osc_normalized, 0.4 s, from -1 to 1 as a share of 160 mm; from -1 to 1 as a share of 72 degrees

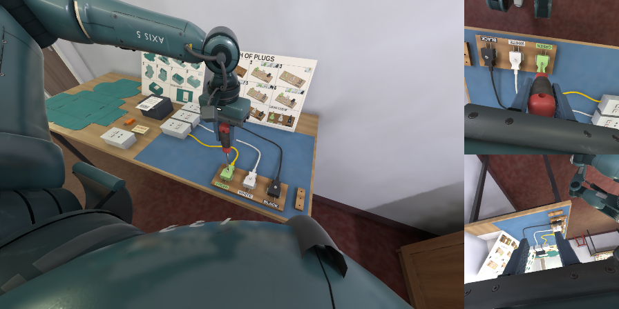R 456 -359 245, 1 66 -75, -100 0 -1, 44. L 386 168 191, 0 -1 -100, 10 99 -1, 33. Base. Head 23 49. Camera 101 30 483, 61 26 -75, 39 -92 0

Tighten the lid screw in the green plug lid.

[0.000, 0.000, 0.000, 0.000, 0.000, 0.000, 0.19, 0.006, -0.003, 0.005, -0.004, 0.004, 0.668, 0.99, 0.000, 0.000, 0.000, 0.000, 0.000]
